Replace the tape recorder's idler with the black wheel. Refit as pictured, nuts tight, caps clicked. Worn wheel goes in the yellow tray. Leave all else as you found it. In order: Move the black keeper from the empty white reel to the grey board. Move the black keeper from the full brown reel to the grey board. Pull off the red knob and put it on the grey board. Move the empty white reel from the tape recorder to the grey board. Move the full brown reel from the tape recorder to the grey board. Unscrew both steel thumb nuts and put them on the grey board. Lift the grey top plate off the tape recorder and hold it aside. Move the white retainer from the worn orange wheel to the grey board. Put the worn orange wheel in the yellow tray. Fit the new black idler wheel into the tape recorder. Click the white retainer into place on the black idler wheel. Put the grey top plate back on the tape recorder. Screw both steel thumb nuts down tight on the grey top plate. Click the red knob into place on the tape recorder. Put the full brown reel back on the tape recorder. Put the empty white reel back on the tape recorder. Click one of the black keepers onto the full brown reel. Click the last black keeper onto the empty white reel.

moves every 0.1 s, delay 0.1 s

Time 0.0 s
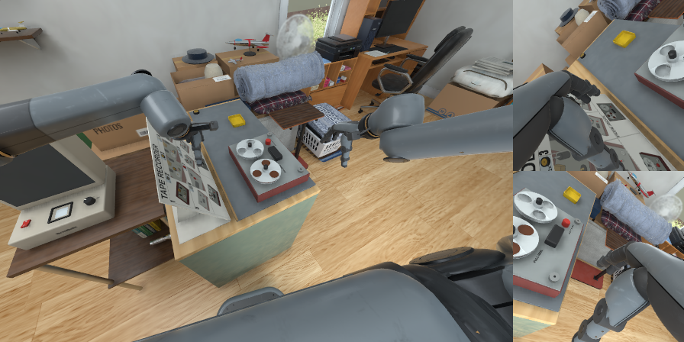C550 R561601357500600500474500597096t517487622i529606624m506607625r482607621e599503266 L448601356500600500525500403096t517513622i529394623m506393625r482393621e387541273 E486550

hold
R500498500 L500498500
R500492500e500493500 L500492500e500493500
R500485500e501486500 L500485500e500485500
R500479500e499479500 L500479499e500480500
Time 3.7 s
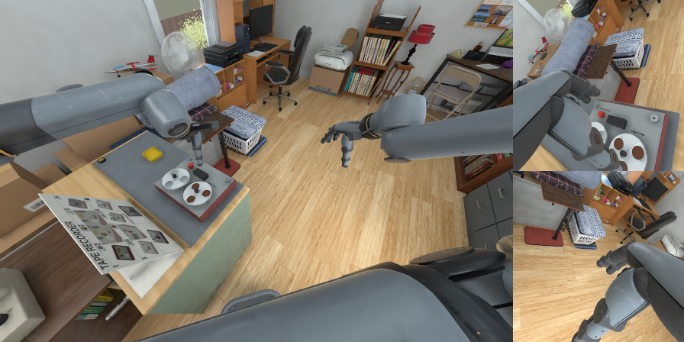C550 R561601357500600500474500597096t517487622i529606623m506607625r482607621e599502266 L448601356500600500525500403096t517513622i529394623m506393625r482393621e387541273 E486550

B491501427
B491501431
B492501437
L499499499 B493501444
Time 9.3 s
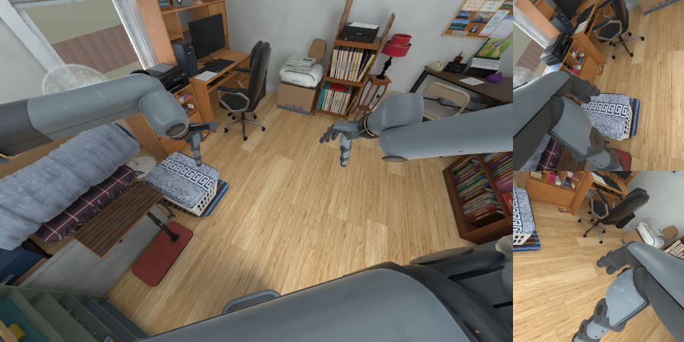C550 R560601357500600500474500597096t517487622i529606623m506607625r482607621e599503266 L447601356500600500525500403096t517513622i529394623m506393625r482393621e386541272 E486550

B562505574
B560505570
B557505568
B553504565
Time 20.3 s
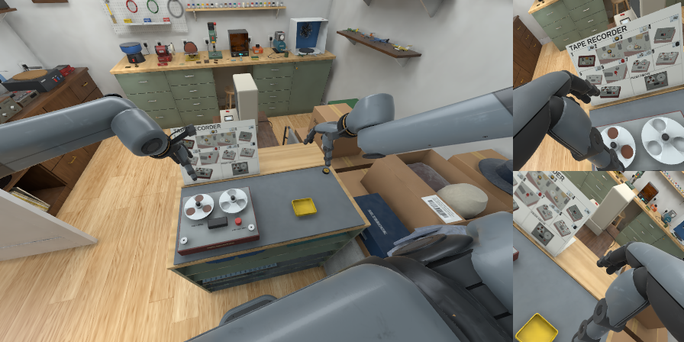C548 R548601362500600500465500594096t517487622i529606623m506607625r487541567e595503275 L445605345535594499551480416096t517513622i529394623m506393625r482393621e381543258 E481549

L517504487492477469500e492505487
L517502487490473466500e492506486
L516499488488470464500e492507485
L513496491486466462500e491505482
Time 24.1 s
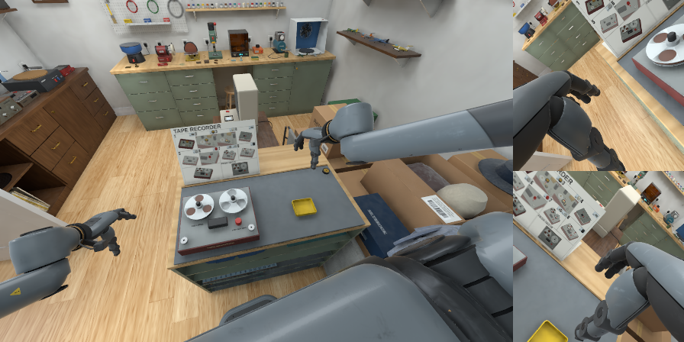C548 R536607361500600500465500594077t517500624i528592625m506594625r487541567e606521285 L386643305500600500515500401096t517513622i529394623m506393625r482393621e372545209 E481549

R481508498t500512500i499488500m500488500e527584512
R482508498t500512500i499489500m500488500e513576512
R473512496500500500500t500511500i499488500m500488500e498571519
R463517495t500509500i499489500m500488500
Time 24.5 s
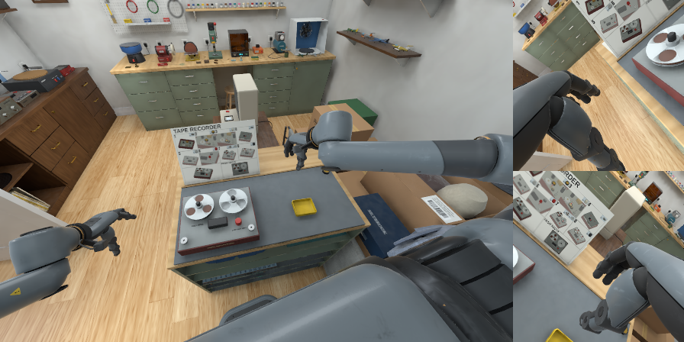C548 R526611360500600500466500594048t517514624i526578625m506579625r487541567e612555291 L386643305500600500515500401096t517513622i529394623m506393625r482393621e372545209 E481549

R457518496t500508500i499495500m500495500
R456518496500501500500t500502500i500497500m500496500
R458519495t500503500 L499500499
R460518494t500503499i500496499m500497499 L500500499
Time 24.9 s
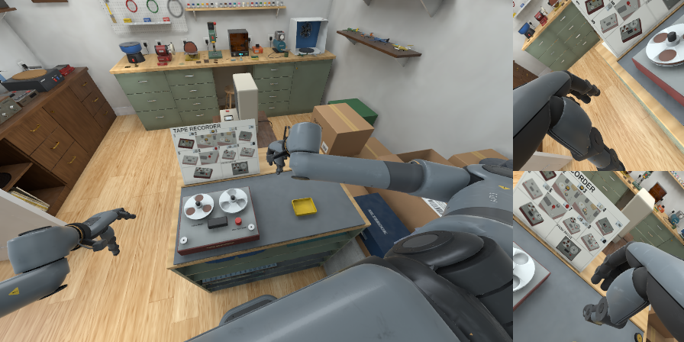C548 R509618357500600499467500594032t517522624i526570625m506570625r487541567e601577303 L386643305500600500515500401096t517513622i529394623m506393625r482393621e373544208 E481549

R461518495t500501500i500499500m500499500 L501500500
R461519495501501500500t500501500
R461520495
R460520496t500501500e465518512
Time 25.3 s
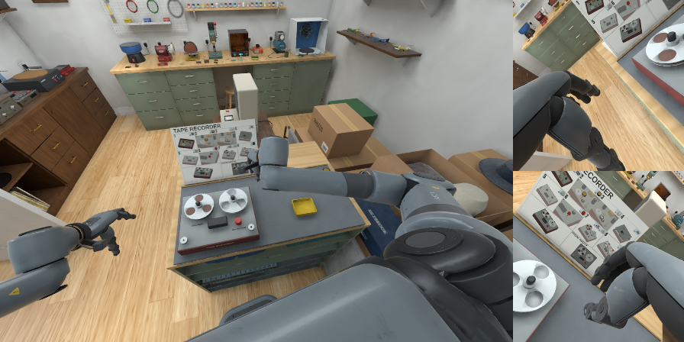C548 R491627355500600500468500595029t517524624i525569625m506569625r487541567e585590310 L386643305500600500515500401096t517513622i529394623m506393625r482393621e372544208 E481549

R463520496
R469519496500500500500
R479518497
R488517498
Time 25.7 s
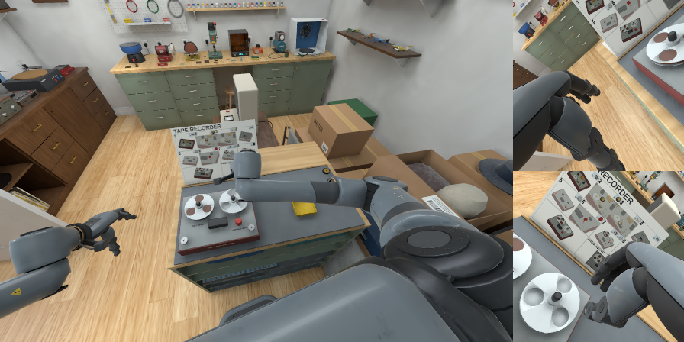C548 R476636353501600500469500595028t517524624i526569625m506569625r487541567e573596313 L386644305500600500515500401096t517513622i529394623m506393625r482393621e373545209 E481549

R495516499
R499515500
R501509500
hold
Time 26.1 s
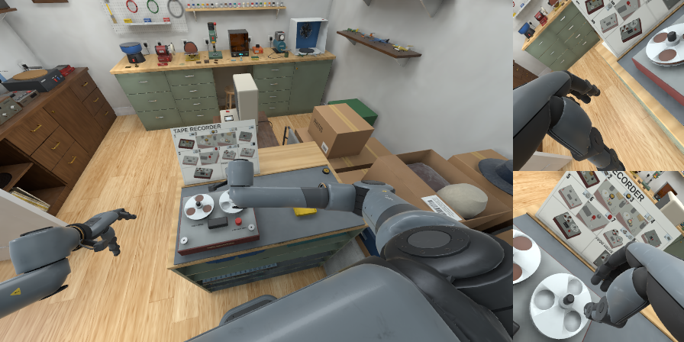C548 R474643353501600500468500595028t517524624i526569625m506569625r487541567e571598311 L386643305500600500515500401096t517513622i529394623m506393625r482393621e372545209 E481549

hold
R500500500
R500501500
R498508500500501500500
R495516500
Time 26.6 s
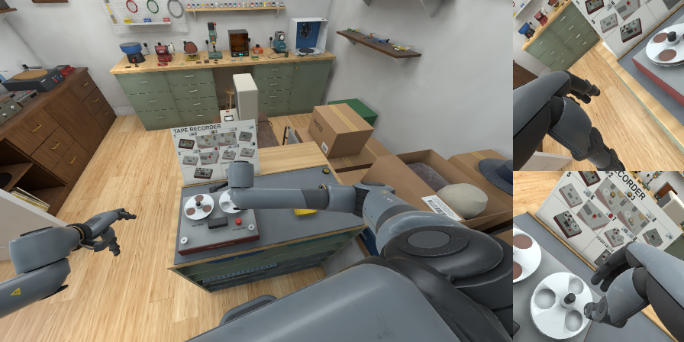C548 R474645353500600500469500595028t517524624i526569625m506569625r487541567e571599311 L386643305500600500515500401096t517513622i529394623m506393625r482393621e372545209 E481549

R493522501
R493524501500500501500e493505498
R494523501
R495521501
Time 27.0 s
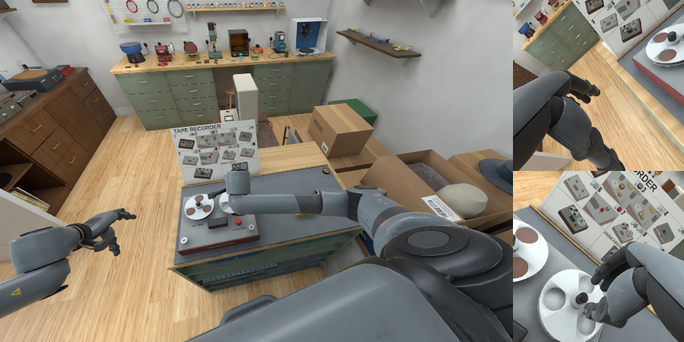C548 R471655354500600500469500595028t517524624i526569625m506569625r487541567e567602310 L386644305500600500515500401096t517513622i529394623m506393625r482393621e373545209 E481549

R498519500
R500515500
R500509499
hold
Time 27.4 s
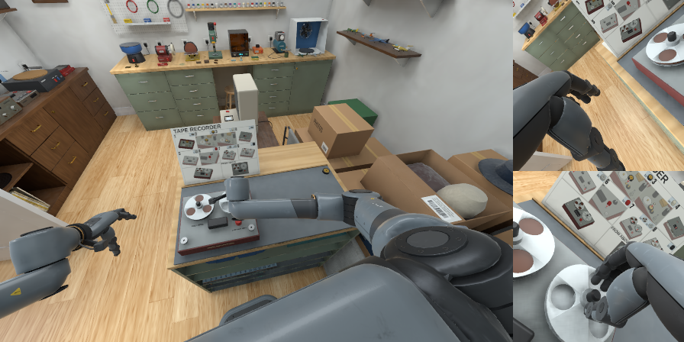C548 R470661353500600500469500595028t517524624i526569625m506569625r487541567e566604308 L386644305500600500515500401096t517513622i529394623m506393625r482393621e372545209 E481549

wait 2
Rt500504500i500495500m500495500
Rt500505500i499494500
Rm500495500
Rt500504500i499494500m500495500
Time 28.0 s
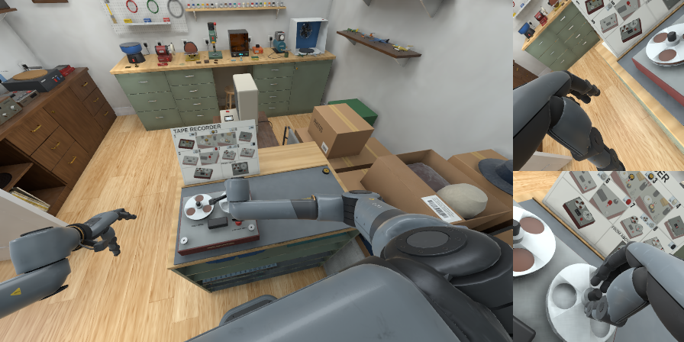C548 R470662353500600500469500595020t517528624i525564625m506565625r487541567e566604308 L386644305500600500515500401096t517513622i529394623m506393625r482393621e372545209 E481549

Rt500504500i499494500m500495500
Rt500504500i499494500m500495500
Rt500504500i500498500m500494500
R500501500t500508498i499494498m500496498
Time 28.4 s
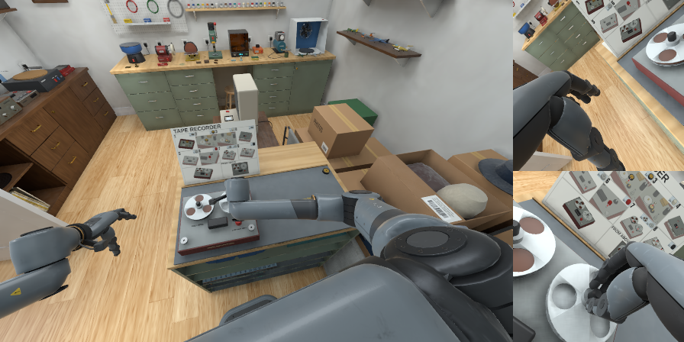C548 R470661353499600500469500595012t517531624i525560626m506559625r487541567e566604308 L386644305500600500515500401096t517513622i529394623m506393625r482393621e372545209 E481549

Rt503525490i499485494m500489494r500500498
Rt504534484i498481492m500485491r500500497
Rt504532485
Rt504532485i498481492m500484492r500500497
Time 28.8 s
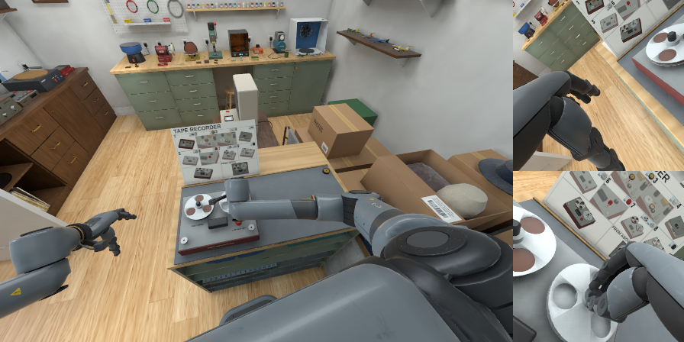C548 R470662353499600500469500595007t517534623i524558625m506559624r487541564e566604308 L386644305500600500515500401096t517513622i529394623m506393625r482393621e372545209 E481549

Rm500483491r500500497
Rt504533484i498481492
Rt504534483r500500497
R501499501t505536481i498479491m500481490
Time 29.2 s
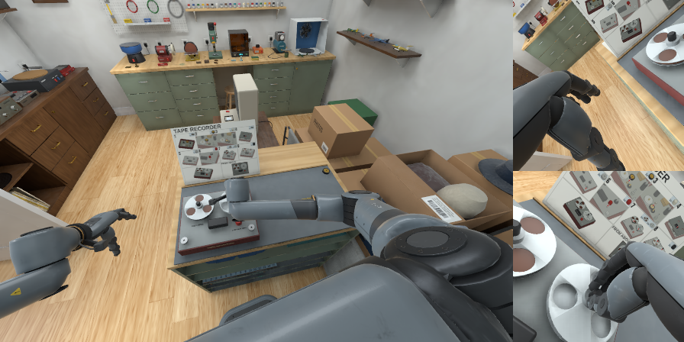C548 R470662353499600500469500595007t517534623i524557625m506558624r487541561e566604308 L386644305500600500515500401096t517513622i529394623m506393625r482393621e372545209 E481549

R501497501t506540477i498477489m500479488r500501497
R501495501t506542475i498475488m500478487
R501494501r500501498
R501493500r500501498
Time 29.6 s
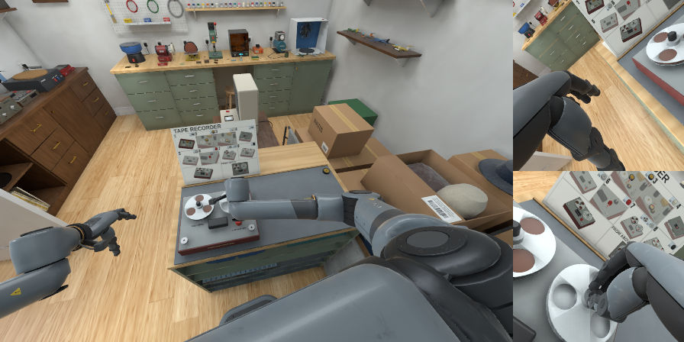C548 R470661353499600500469500595007t517535623i524557625m506559624r487542558e566604308 L386644305500600500515500401096t517513622i529394623m506393625r482393621e373545209 E481549

R501494500t506541476m500477487
R501495501
R500496501
R499495500
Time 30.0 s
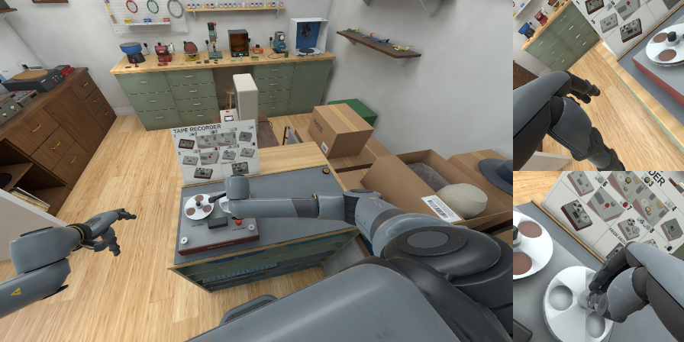C548 R470658354500600500469500595007t516535623i524557625m506559625r486542556e566603309 L386644305500600500515500401096t517513622i529394623m506393625r482393621e372545209 E481549

R499493499
R500492499
hold
R500498500
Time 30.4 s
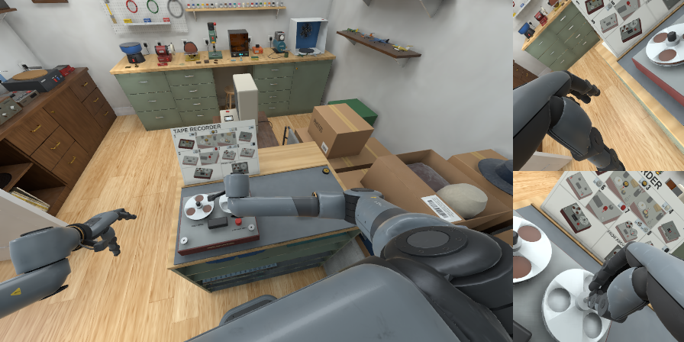C548 R470656354499600500469500595007t516535623i524557625m506559625r486542556e567603309 L386644305500600500515500401096t517513622i529394623m506393625r482393621e372545209 E481549

hold
R500500500
R502500500t507539478i498477489m500478487r500501500
R511498503t506533484i498481491m500481490e510495501
R522497507t505526489i499484493m500485492e520491500
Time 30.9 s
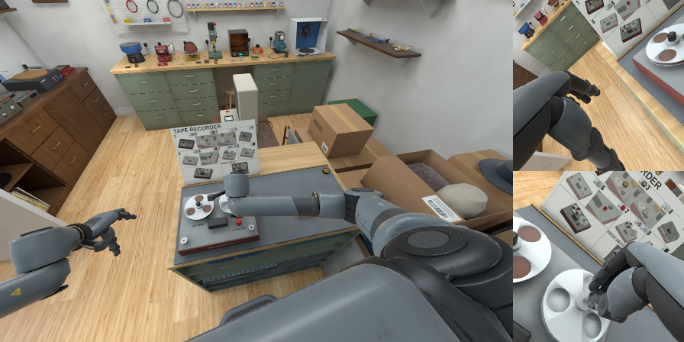C548 R471655354499600500469500595007t516535623i524557625m506559625r486543556e569602310 L386644305500600500515500401096t517513622i529394623m506393625r482393621e373545209 E481549

R535502511t504521492i499487495m500487494e529490495
R545511514t503518493i499489495m500489494e534489490
R545521514t502517494i499490496m500490495e531491487
R540531513t502516495i499491497m500491496e523496487
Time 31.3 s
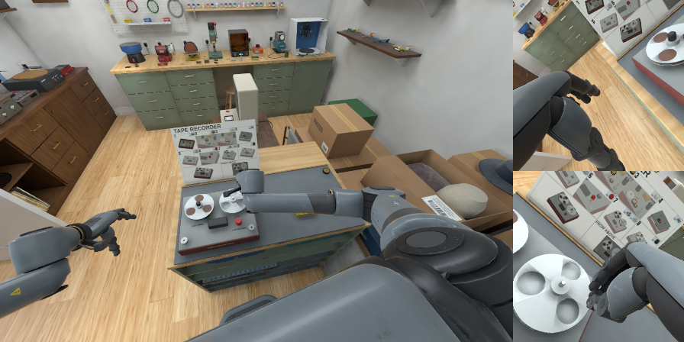C548 R487658359500600500469500595008t517534623i524557625m506559624r486543556e582598306 L386643305500600500515500401096t517513622i529394623m506393625r482393621e372545209 E481549

R531540510t501515495e512503488
R521545507t501514495i499492497m500492496e502509489
R512540504t501514496m500492497e496512491
R505532501m500493497e493512494
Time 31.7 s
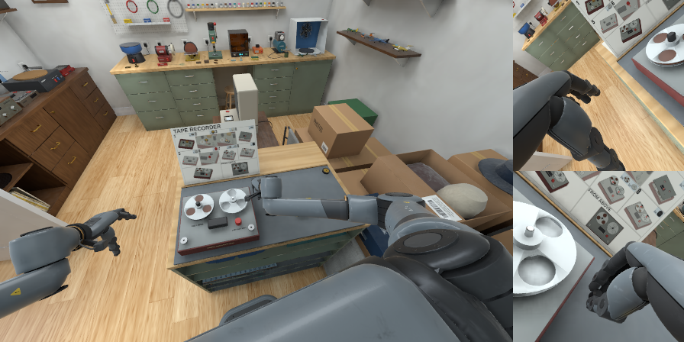C548 R499676364500600500469500595009t517533623i524557625m506558624r486543556e584601302 L386644305500600500515500401096t517513622i529394623m506393625r482393621e372545209 E481549

R501522500t502513496i499493498e493509496
R500513500e495506497
R500506500e498503498
Re500501499
